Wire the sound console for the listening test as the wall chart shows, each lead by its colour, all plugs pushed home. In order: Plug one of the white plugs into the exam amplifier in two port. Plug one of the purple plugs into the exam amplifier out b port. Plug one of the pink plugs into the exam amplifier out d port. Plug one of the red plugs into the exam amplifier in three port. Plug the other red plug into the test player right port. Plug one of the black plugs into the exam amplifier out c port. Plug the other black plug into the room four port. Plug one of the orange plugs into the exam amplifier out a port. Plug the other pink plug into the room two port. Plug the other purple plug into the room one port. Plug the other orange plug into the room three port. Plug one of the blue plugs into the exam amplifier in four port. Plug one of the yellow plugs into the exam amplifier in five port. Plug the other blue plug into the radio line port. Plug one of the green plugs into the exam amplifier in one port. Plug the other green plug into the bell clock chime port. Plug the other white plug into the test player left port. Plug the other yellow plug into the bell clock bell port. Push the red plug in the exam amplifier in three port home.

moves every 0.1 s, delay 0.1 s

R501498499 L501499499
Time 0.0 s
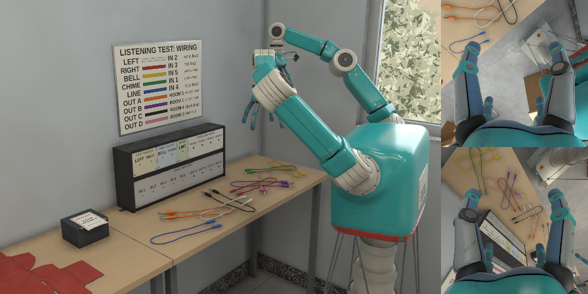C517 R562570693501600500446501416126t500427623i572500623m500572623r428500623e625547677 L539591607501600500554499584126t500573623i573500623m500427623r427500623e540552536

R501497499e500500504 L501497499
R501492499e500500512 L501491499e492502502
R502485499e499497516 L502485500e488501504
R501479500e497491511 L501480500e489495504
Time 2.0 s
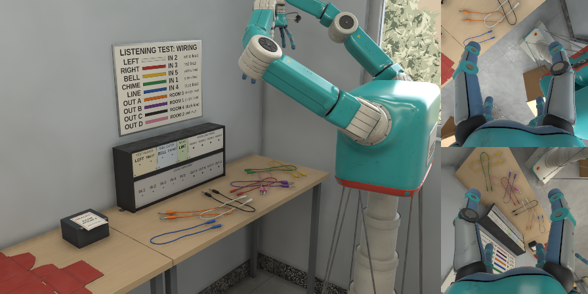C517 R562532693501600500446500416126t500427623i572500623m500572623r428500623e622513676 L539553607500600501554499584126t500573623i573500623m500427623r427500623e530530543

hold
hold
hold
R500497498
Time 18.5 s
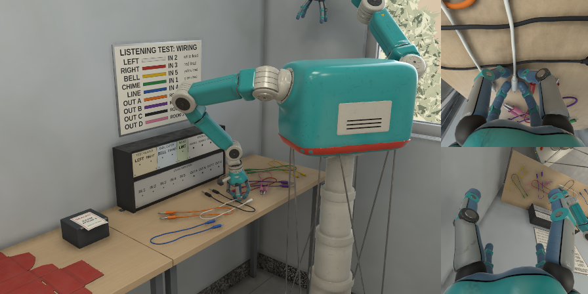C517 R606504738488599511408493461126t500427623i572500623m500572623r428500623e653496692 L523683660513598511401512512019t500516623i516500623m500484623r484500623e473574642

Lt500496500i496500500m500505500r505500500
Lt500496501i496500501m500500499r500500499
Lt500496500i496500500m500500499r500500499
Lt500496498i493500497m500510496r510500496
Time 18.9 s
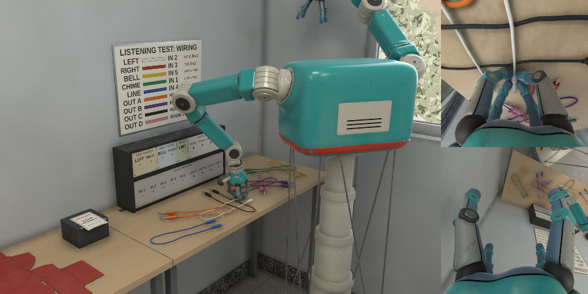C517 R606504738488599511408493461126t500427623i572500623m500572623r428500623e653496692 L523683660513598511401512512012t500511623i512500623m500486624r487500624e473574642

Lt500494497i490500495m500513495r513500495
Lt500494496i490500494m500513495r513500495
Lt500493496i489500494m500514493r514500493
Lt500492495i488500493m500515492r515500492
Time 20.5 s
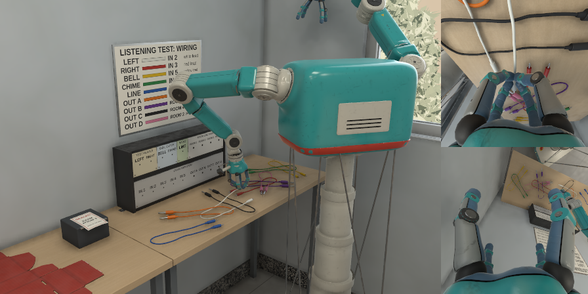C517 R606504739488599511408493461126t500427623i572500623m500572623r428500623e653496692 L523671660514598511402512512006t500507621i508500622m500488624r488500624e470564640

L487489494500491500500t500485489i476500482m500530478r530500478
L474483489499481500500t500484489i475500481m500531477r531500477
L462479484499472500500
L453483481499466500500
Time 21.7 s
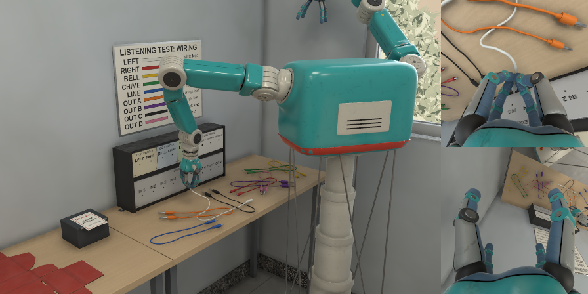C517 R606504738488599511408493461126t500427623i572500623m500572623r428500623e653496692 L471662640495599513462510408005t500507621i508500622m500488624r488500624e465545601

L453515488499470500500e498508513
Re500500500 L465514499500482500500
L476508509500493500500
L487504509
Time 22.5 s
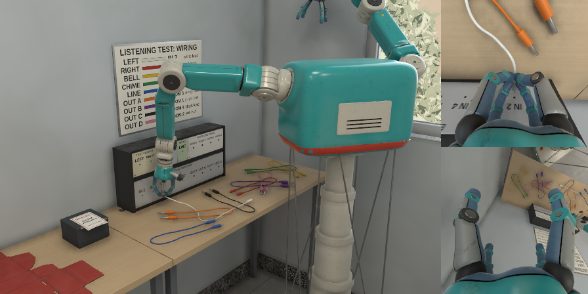C517 R606504738488599511408493461126t500427623i572500623m500572623r428500623e653496692 L447669638490599509506509401005t500507621i508500622m500488624r488500624e464550608

hold
L497499502501500501500
L494499504502499501500
L493499506502499501500
L492499508501500501500
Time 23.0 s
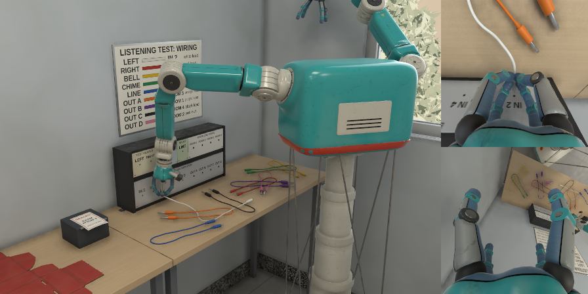C517 R606504738488599511408493461126t500427623i572500623m500572623r428500623e653496692 L446669639489599510507511401005t500507621i508500622m500488624r488500624e464550608

L493499507
L495498505
Lt500482487i472500477m500534473r534500473
Lt500479484i469500473m500537468r537500469
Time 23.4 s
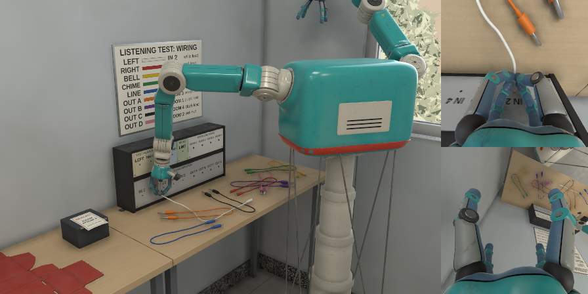C517 R606504738488599511408493461126t500427623i572500623m500572623r428500623e653496692 L443670641488599510507511401005t500507621i508500622m500488624r488500624e464551610

Lt500477481i467500469m500539464r539500464
hold
L498499502
L497499503
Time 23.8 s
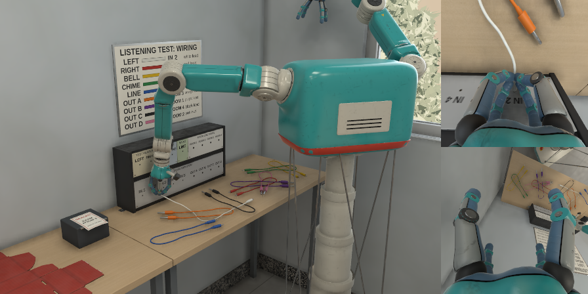C517 R606504738488599511408493461126t500427623i572500623m500572623r428500623e653496692 L443670641488599510507511401005t500507621i508500622m500488624r488500624e464551610

L495498504
L493498507
L490498509
L489498510
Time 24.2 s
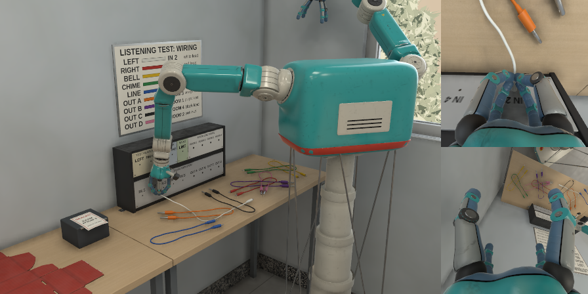C517 R607504738488599512408493461126t500427623i572500623m500572623r428500623e653496692 L442670642489599510507511401005t500507621i508500621m500489624r488500624e464552611

L490498509
L491498509
hold
hold
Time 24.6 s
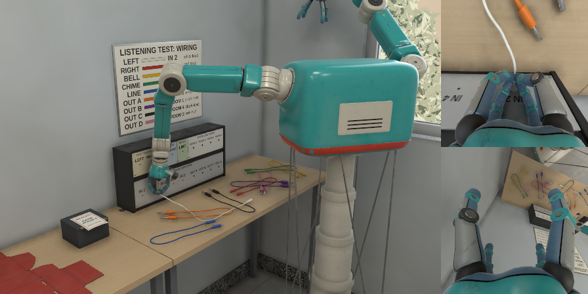C517 R607504738487599512408493461126t500427623i572500623m500572623r428500623e653496692 L442670642489599509507510401005t500507621i508500621m500489624r489500624e464552611

hold
L495498504501500501500t500480484i470500473m500536468r536500468
L499499500500500500500t500490493i482500487m500523484r523500484
L500499500t500504500i500500498m500504496r504500496
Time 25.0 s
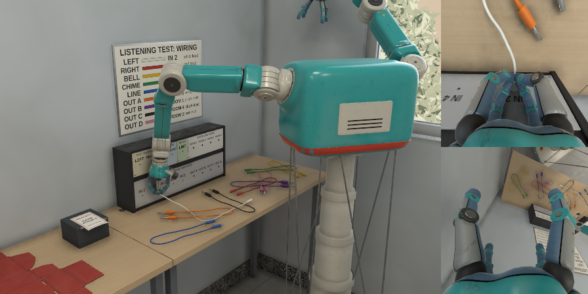C517 R607504738488599512408493461126t500427623i572500623m500572623r428500623e653496692 L442669642489599509506510401005t500506621i508500621m500489624r489500624e464552611

Lt500509503i508500502m500496500r496500500
Lt500510503i509500502m500496500r496500500
L500499499t500509503i509500503m500496500r496500500
Lt500504501i504500501m500497500
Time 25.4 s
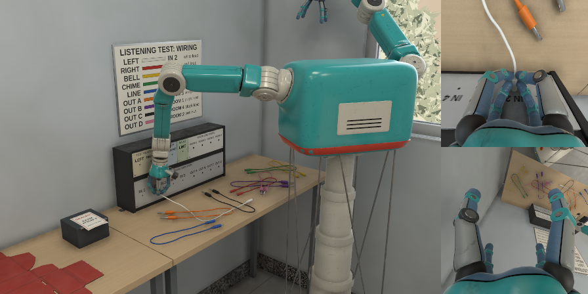C517 R606504738488599511408493461126t500427623i572500623m500572623r428500623e653496692 L442669642489599509507510401014t500513623i512500622m500486623r486500623e464552611

Lt500499500i501500500r499500500
L501497499t500505500i506500500m500490500r493500500
L503494498m500489500
L509489497500502500500m500489500
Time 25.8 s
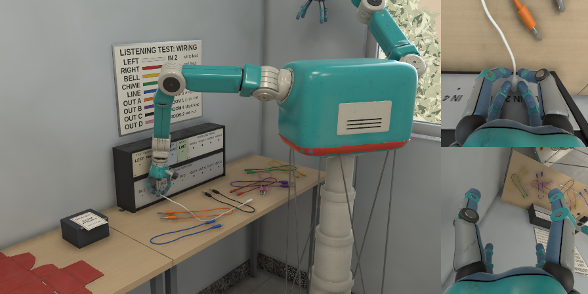C517 R606504738488599511408493461126t500427623i572500623m500572623r428500623e653496692 L442669642489599509506510401021t500517623i517500623m500483623r483500623e464552610

L518483498500506500500
L531483505500514500500m500499500r499500500
L544489515500523500500m500503500
L552494524500529500500m500504500
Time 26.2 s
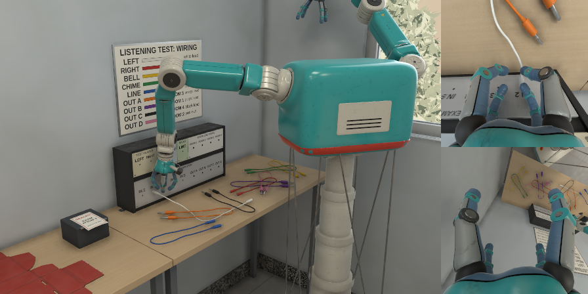C517 R606504738488599511408493461126t500427623i572500623m500572623r428500623e653496692 L450664643490599510496510401036t500522624i522500623m500473623r477500623e464546606

L555497527501531500500
L555498527501531500500
L555499526500531500500
L555499527501531500500e501509531
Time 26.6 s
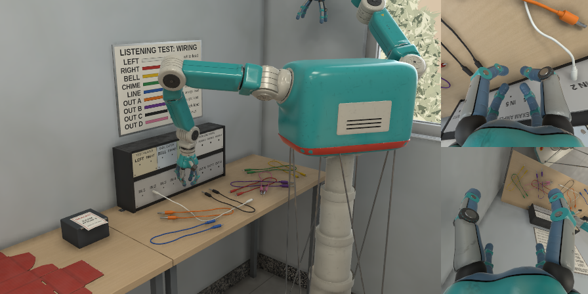C517 R606504739488599511408493461126t500427623i572500623m500572623r428500623e653496692 L472662654496599514453511413032t500522624i522500623m500477623r477500623e464548610

L555499527501531500500
L555499527500531500500
L555499527500531500500
L555498527501531500500
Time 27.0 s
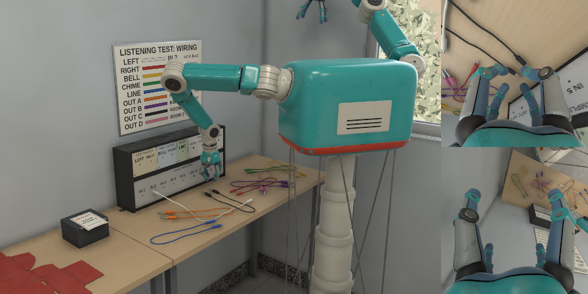C517 R606504739488599511408493461126t500427623i572500623m500572623r428500623e654496692 L497662666503599516418511444032t500522624i522500623m500477623r477500623e465553625

L555498526501531500500e517508549
L555498527501531500500e524506553
L554499527500530500500
L554499527500530499500
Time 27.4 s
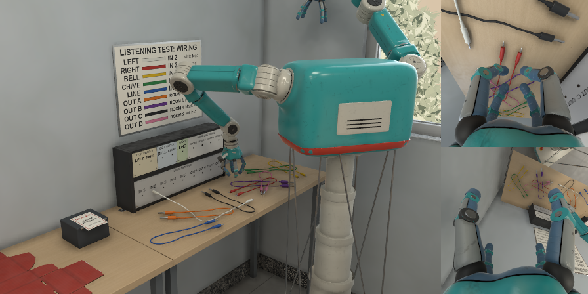C517 R606504738488599511408493461126t500427623i572500623m500572623r428500623e653496692 L521662679510599514401512488032t500522624i522500623m500477623r477500623e473556647

L555498527501531499500
L555498527501531500500
L555500527500531500500
L554503527500531499500
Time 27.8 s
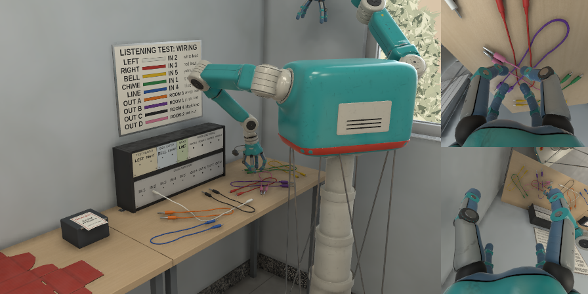C517 R606504739488599511408493461126t500427623i572500623m500572623r428500623e653496692 L544662691516598508407513534032t500522624i522500623m500477623r477500623e490557668

L554507527501530499500
L547512523501526499500
L536518517501520500500e536523513
L522519510501513500500e525521507
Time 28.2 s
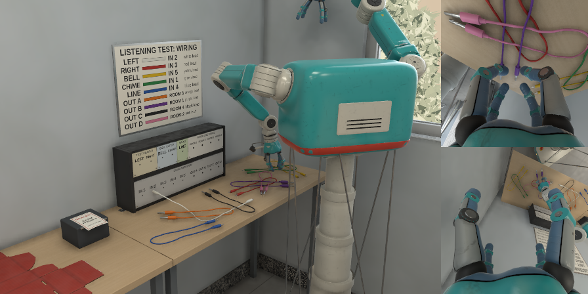C517 R606505739488599511408493461126t500427623i572500623m500572623r428500623e653496692 L565665701519598500427514567032t500522624i522500623m500477623r477500623e511562682

L509515504
L501508500
L499502499
L499500499500500500500
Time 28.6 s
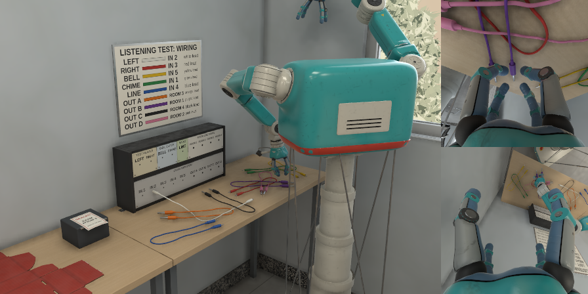C517 R606505739488599511408493461126t500427623i572500623m500572623r428500623e653496692 L572673705519598498438514578032t500522624i522500623m500477623r477500623e518568683

L500499499
hold
L501500499500499500500
L502504497500498500500
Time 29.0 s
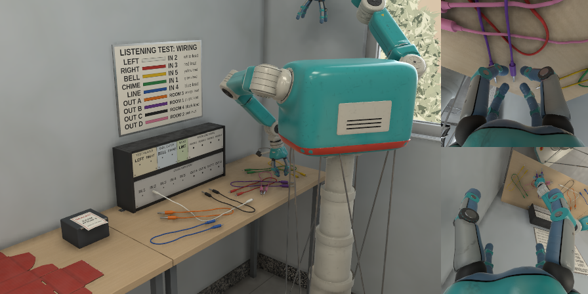C517 R606504739488599511408493461126t500427623i572500623m500572623r428500623e653496692 L572673705519598498439514578032t500522624i522500623m500477623r477500623e518569683

L503511496500497500500
L504517496501496500500
L502518497501497500500
L500514498
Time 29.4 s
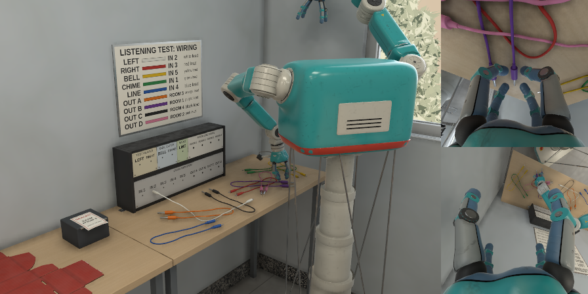C517 R606504739488599511408493461126t500427623i572500623m500572623r428500623e653496692 L573678704519598499435513575032t500522624i522500623m500477623r477500623e520573683

L496508500
L494503500
L495500500
L497500499t500501500
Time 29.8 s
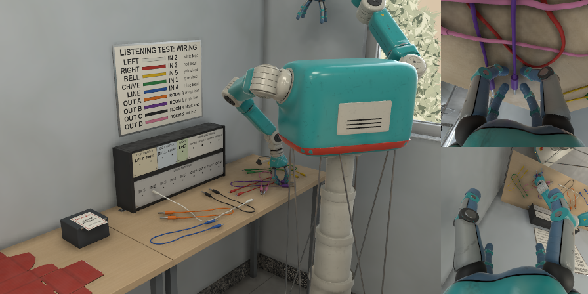C517 R606504739488599511408493461126t500427623i572500623m500572623r428500623e653496692 L572683704519598499434513574031t500522623i522500623m500477623r477500623e520576682

L499501499i501500500
Lt500502500
hold
hold
